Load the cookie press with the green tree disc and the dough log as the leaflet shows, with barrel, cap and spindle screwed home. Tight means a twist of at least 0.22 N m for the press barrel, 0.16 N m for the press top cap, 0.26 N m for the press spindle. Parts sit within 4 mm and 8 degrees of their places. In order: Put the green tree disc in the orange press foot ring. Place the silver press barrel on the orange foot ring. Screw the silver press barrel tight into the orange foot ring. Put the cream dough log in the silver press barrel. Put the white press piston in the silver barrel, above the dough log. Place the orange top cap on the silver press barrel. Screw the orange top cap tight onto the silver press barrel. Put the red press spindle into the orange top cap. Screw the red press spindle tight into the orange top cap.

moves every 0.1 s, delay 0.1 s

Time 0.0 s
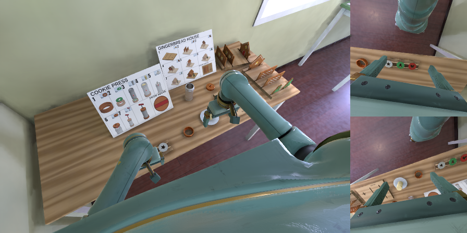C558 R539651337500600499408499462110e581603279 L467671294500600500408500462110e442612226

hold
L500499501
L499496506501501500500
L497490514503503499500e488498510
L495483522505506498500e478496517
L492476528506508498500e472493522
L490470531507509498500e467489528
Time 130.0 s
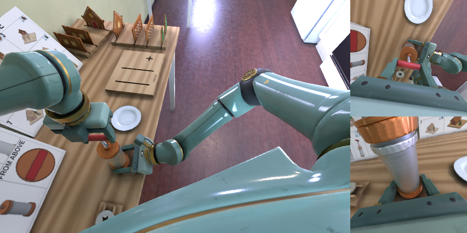C558 R445644291408539497496500600063e547579319 L447599292500600500600500497057e383551259

L501500500500521500500
L501501499500521500500
L501501499500521500500
L500501499500522500500e502511498
L500501500500522500500
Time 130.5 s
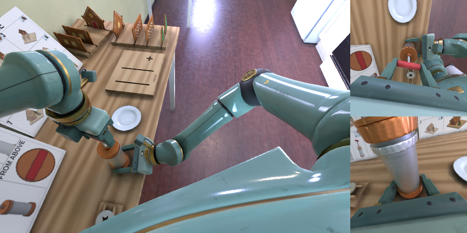C558 R445644291408539497497500600063e547579319 L447599292500600501593501463057e383553259

L500501500500521500500
L501501500500516500500
L501501499501511500500
L501501499500509500500
L500501499500508500500
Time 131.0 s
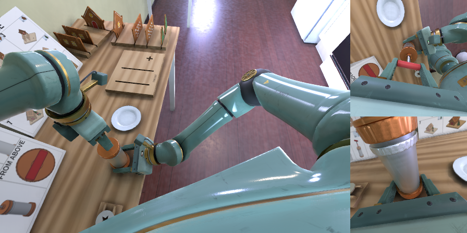C558 R445644291408539497497500600063e547579319 L447599292500600501578500437057e384557259

L500501500500508501500
R500499499500499500490 L500501500500509501500
L500501500501514501500
L500501500501518501500
L500501500500516501500
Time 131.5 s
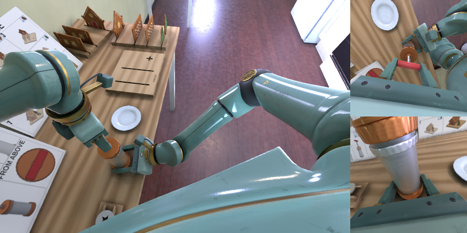C558 R445644291408539498498500600062e547579319 L447599292500600501566500425057e384558259

L500501500500512500500
R500500500500500500500 L500500500500496500500
L500500499500492500500
hold
hold
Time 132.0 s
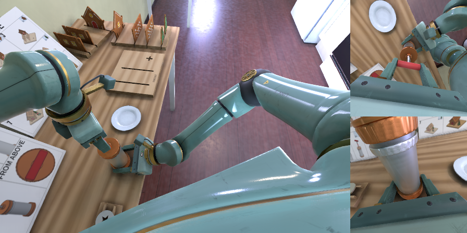C558 R445644291408539497497500600062e547579319 L447599292500600500563500422057e384558258

L500500500
L500500500500502500500
L500500500500506500500
L500500500500508500500
L501500499500508500500
L501500499500506500500
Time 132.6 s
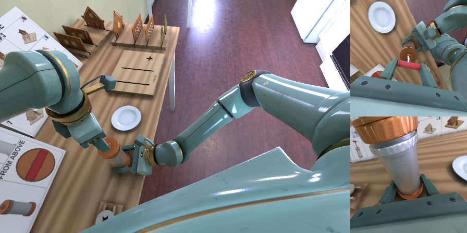C558 R445644291408539500500500600062e547579319 L447599292500600500559500419057e384559259

L500500499500505500500
hold
hold
hold
hold
R500500500500500500500
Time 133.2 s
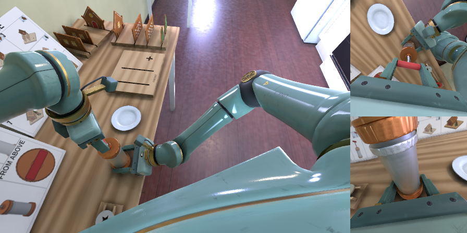C558 R445644291408539500500500600062e547579319 L447599292500600501556501417057e384559258

hold
hold
L500500500
R500500500500499500520 L500500500500501500517
R500500499500498500500
R500499499500497500500
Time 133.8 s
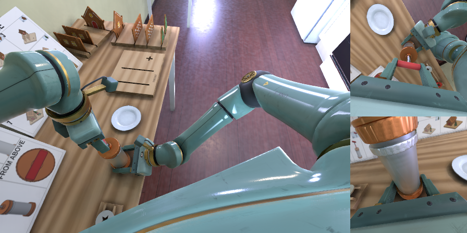C558 R445644291408539501501500600071e547580319 L447599292500600501555501416057e384559258

hold
hold
hold
R504497499 L500494500
R515490500 L500479500
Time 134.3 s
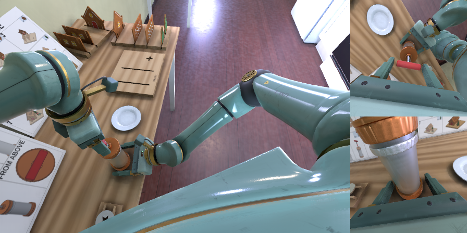C558 R445644291408539498498500600082e547579319 L447599292500600501554501416074e384559258

R527483500 L501463499
R535478500 L501449499
R539473500 L501445500
R541466499e539471508 L501454500
R539465499e540471505 L501468500
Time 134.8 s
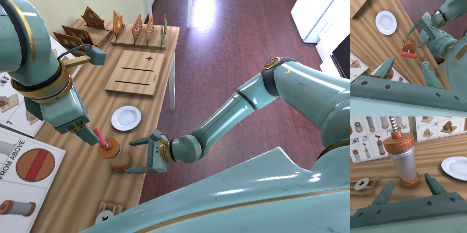C558 R462632291408539498498500600082e565568324 L447576292500600501554501416074e383537262

R530471500e539480498 L500485499
R520479500e529488495
R509489500e514494497
Re504499499 L499500500
hold
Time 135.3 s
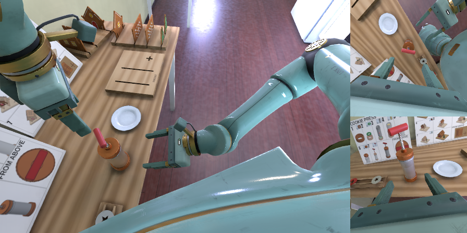C558 R473621292408539498498500600082e577561324 L447571292500600501554501416074e383533263

hold
hold
hold
hold
hold
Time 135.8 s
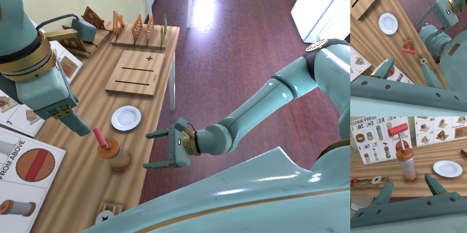C558 R473621292408539498498500600082e577561323 L447571292500600501554501416074e383533262

hold
hold
hold
hold
hold
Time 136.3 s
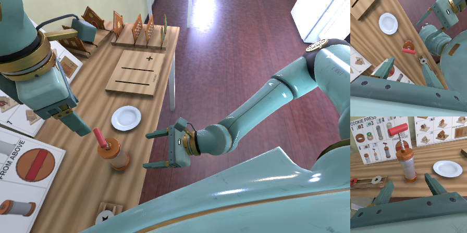C558 R473621292408539498498500600082e578561323 L447571292500600501554501416074e383533262

done
